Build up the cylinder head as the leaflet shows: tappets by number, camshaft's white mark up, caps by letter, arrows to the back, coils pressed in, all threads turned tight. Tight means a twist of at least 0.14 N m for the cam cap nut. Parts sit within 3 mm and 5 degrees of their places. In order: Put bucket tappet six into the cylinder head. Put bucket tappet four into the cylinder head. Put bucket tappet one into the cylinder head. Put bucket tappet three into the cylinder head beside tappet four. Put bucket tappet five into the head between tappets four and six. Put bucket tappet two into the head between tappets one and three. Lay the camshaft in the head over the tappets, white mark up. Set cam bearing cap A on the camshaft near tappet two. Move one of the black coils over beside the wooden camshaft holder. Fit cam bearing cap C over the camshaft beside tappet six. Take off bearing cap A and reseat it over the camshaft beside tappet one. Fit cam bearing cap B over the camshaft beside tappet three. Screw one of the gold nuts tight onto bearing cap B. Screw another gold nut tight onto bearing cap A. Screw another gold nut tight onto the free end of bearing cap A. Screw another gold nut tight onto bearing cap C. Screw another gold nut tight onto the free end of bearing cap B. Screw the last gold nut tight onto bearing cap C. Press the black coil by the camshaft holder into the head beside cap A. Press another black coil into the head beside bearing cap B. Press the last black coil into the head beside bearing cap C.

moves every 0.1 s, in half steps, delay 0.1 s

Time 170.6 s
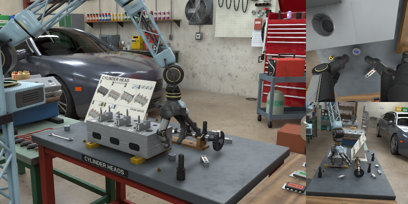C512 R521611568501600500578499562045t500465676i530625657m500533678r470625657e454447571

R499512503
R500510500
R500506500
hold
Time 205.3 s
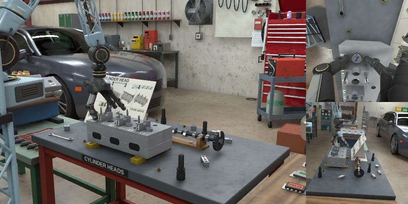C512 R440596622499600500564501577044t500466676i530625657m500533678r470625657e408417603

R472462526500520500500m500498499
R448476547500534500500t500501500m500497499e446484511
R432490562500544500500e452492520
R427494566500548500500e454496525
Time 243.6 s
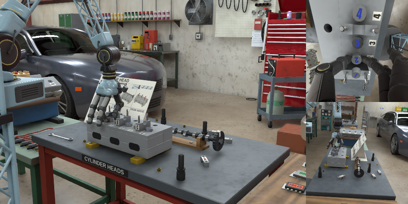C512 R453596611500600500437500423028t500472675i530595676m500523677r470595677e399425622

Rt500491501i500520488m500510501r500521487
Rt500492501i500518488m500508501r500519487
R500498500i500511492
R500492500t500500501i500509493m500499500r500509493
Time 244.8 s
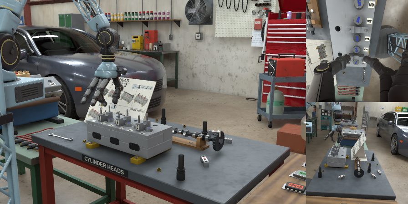C512 R453576611500600500437500423038t500468676i530624657m500530678r470624657e383414614

R500500500
hold
Rt500499500m500501500
Rt500491503i500495504m500509502r500496504
Rt500473506i500485512m500528505r500485512
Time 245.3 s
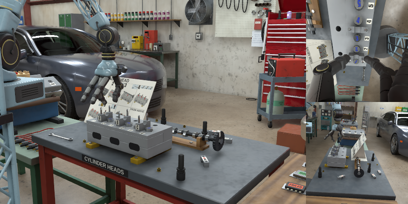C512 R453575611500600500437500423041t500467676i530624657m500531678r470624657e382414614

Rt500453503i500474517m500541503r500473517
Rt500449497i500472516m500549497r500473516
Rt500465495i500479511r500480510
hold
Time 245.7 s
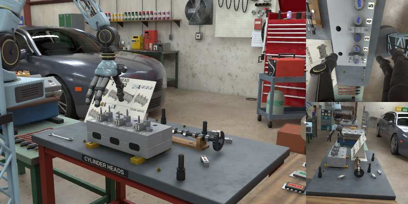C512 R453575611500600500437500423134t500421680i530597675m500578681r470598675e382414614

Rt500490497m500507498
Rt500493498r500498501
R504498498500498500500t500498499i500498501m500499500r500497501
R517494500500484500500t500505499i500495500m500494500r500494500
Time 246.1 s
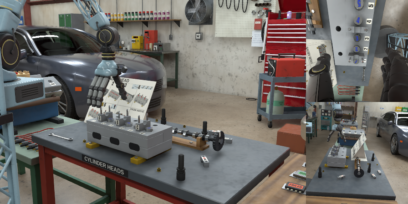C512 R453575611500600500437500423152t500407676i530591678m500590678r470591678e382414614

R535490501502466499500t500509500i500491500m500491500r500491500
R555490503502446499500t500510500i500490500m500490500r500490500
R572492501501432497500t500510500i500490500m500490500r500490500
R576494502501426497500t500509500i500490500m500490500r500490500
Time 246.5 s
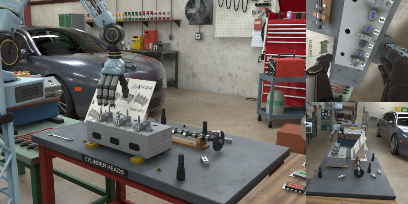C512 R462573611500600501463501407138t500417677i530580679m500579679r470580678e387414612

R579494503503424497500t500507499i500490499m500489499r500489499
R579492503502424495500t500506499i500490499m500489499r500489499
R576492502500424496500t500506500i500490500m500489500r500489500
R576494502500424496500t500507499i500490500m500490500r500489500
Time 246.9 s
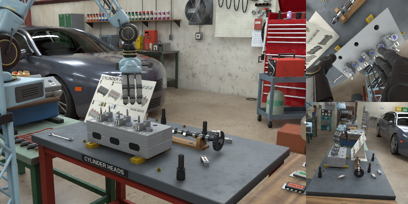C512 R479572612502600502520502402116t500426676i530567678m500565678r470566678e399415607

R579498503502424495500t500508499i500489500m500489500r500489500
R579504503502426495500t500509500i500488500m500489500r500489500
R576510502500426494500t500510500i500488500m500489500r500489500
R577518503500424494500t500510500i500488500m500488500r500488500
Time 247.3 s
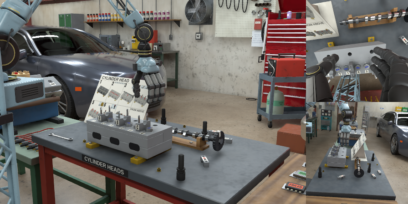C512 R496572612503600504570501429095t500434676i530554678m500553678r470553678e412418602

R577524503500424494500t500510500i500489500m500495500r500495500
R578532501500424494500t500510500i500495500m500495500r500495500
R576540502501424493500t500510500i500496500m500496500r500496500
R577544503501426491500t500510500
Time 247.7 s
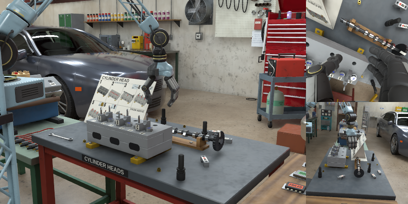C512 R511577613504600504596498472078t500444676i530543678m500545678r470546678e427425597

R579544503499426492500t500502500m500499500r500499500
R577544503499424492500t500509499i500494499m500494499r500494499
R576544502499424492500t500502500i500499500m500499500r500499500
R575544500498426490500t500505500i500501500
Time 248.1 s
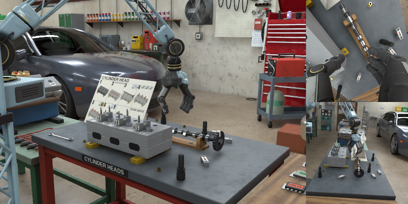C512 R529588613505600507593493535063t500453676i530539678m500540678r470540677e443436590

R570542502498432490500
R555534503499446492500t500502500
R540524503500462494500m500501500
R520516503498480496500
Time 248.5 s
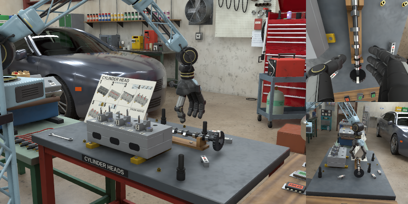C512 R543596614507599508567489573061t500456676i530541678m500541678r470541678e455448584

R504514500499492498500
R498510501
R497506499
R500504500
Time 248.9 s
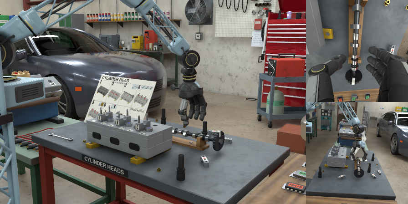C512 R545599614507599508562489577062t500456676i530541678m500541678r470541678e458451583

hold
R500502500
hold
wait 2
R500520500
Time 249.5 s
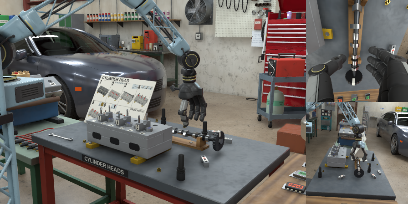C512 R545600614508599508563489577062t500456676i530541678m500541678r470541678e458452583

R500542500502502499500
R500558500
R499558498503500501500
R497548499
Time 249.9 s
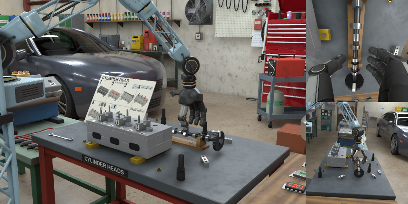C512 R545607614508599509563488577062t500456676i530541678m500541678r470541678e461456583

R500534500502500499500
R500524500
R500518500
R500510500
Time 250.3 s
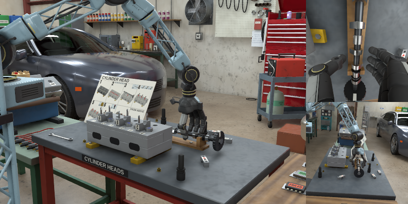C512 R545616614507599510563488577062t500456676i530541678m500541678r470541678e464462582

hold
hold
R499500498t500502500i500498500m500499500r500499500
Rt500505500i500495500m500495500r500495500
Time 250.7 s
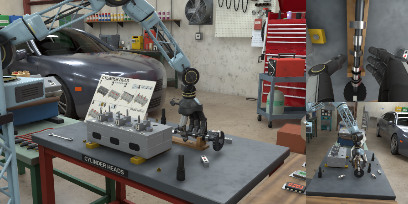C512 R545617614508599510563487577062t500456676i530541678m500541678r470541678e464463582

hold
Rt500505500i500495500m500495500r500495500
Rt500505500i500495500m500495500r500495500
Rt500505500i500495500m500495500r500495500
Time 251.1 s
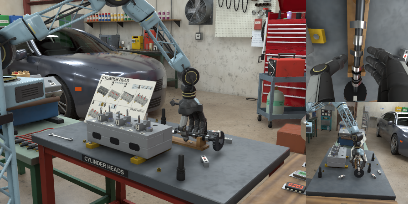C512 R545617613508599510563487577053t500460676i530537678m500537678r470537678e464463582

Rt500505500i500495500m500495500r500495500
Rt500505500i500495500m500495500r500496500
Rt500505500i500495500m500495500r500500501
Rt500505500i500495500m500495500r500501500
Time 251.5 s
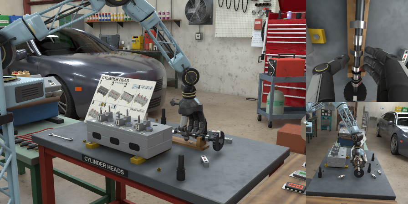C512 R545617614508599510563487577041t500466676i530530678m500530678r470532678e464463582

Rt500505500i500495500m500495500
Rt500505500i500495500m500495500
Rt500505500i500495500m500495500
Rt500505500i500495500m500495500
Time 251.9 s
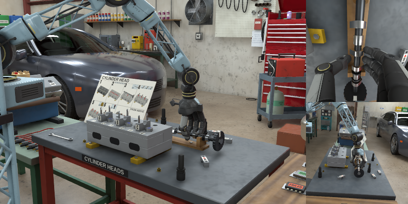C512 R545617613508599510563487577031t500471676i530525678m500525678r470533678e464463582

Rt500505500i500501500m500495500
Rt500505500i500501500m500495500
Rt500505500m500495500
Rt500505500m500495500
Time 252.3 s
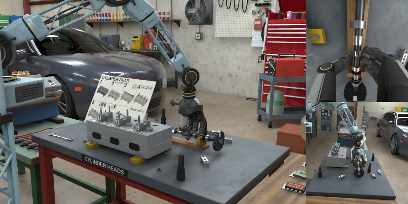C512 R545617614508599510563487576018t500477676i530525678m500519678r470533678e464463582

Rt500505500m500501500
Rt500501500i500499500m500499500
Rt500514494i500491497m500491496r500492498
Rt500528486i500483494m500482493r500483496
Rt500538477i500477491m500476490r500477493
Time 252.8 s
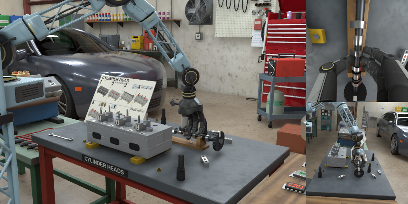C512 R545617613508599510563487577013t500482675i530524678m500518678r470532678e464463582

R500494500t500536478r500479494
R500490500t500536478i500478492r500478494
R500484500m500477490
R500476500
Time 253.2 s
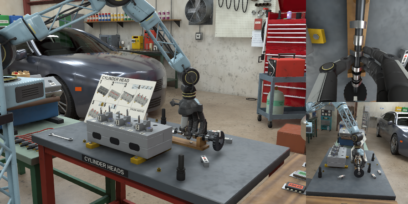C512 R545618614507599510563488577010t500483675i530523678m500517678r470531678e464463582

R500452500
R495428498
R479400491
R462398485498500501500
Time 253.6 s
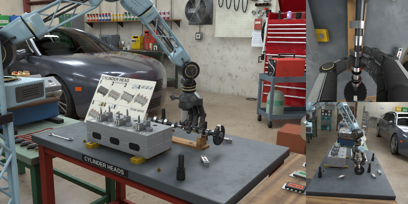C512 R544608613507599510563487577010t500483675i530523678m500517678r470530678e462458582

R452402483496500502500
R447410481
R443414478497500503500
R436420474497500503500
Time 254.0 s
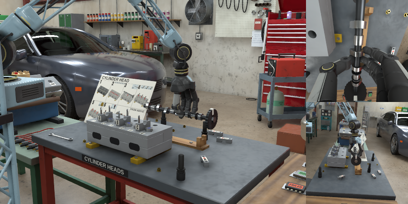C512 R534589610507599509563489577010t500483675i530523678m500517678r470530678e451441579

R427434474497500503500
R420446472495500504500
R414458468495500504500
R411468467495500504500
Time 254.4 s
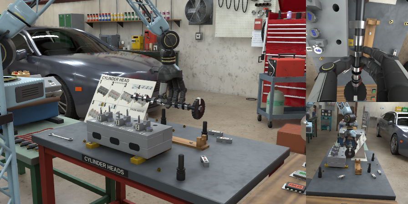C512 R518578604505600506563492577010t500483675i530523678m500517678r470530678e438427576

R410480465495500504500
R411486467495500504500
R408492466495500504500
R408494466495500504500
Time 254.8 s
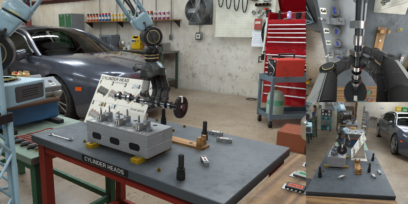C512 R499575596503600503564496577010t500483675i530523678m500517678r470530678e427417574

R411504467496500506500
R422514471
R449528482497500503500
R477534492
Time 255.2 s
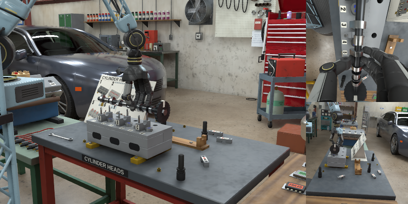C512 R481579590500600501564499577010t500483675i530523678m500516678r470530678e420412572

R496528500
R500514500
R500500500
R500496500
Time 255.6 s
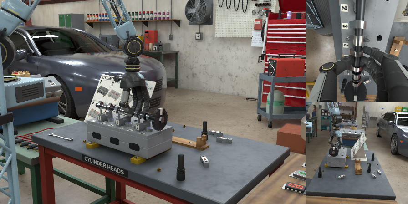C512 R480586589500600500564500577010t500483675i530523678m500517678r470531678e424415574

R500496500
hold
hold
hold
hold
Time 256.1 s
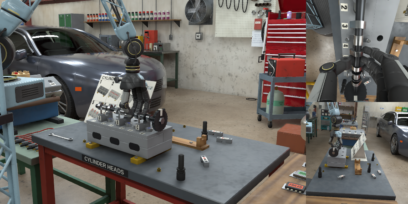C512 R480587589500600500564500577010t500483675i530523678m500517678r470531678e425416574

hold
hold
hold
R497488499
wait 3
R497498499503500497500
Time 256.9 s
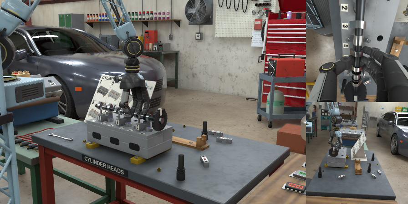C512 R480586589500600500564500577010t500483675i530523678m500517678r470531678e425416574

R495504498506500493500
R494506496504500494500
R497502499
R498502501
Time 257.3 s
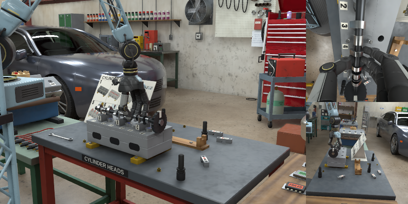C512 R479589589503600503564496577010t500483675i530523678m500517678r470530678e426416572

R498502501
R499502498
R499502498
R501498497
